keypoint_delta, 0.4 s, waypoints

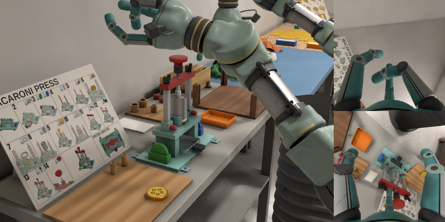R 182 319 1276, 0 100 0, -39 0 -92, 142, tips 0 -82 147, 71 41 147, -71 41 147. L -89 105 790, -88 -24 41, 2 -88 -48, 36, tips 0 -29 102, 22 -12 147, -22 -12 147. Base. Camera 620, 0 37 93, 100 0 0

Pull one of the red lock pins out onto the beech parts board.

R500500500 L534507561498604550529604506t500500500i500500500m500500500 B500500500
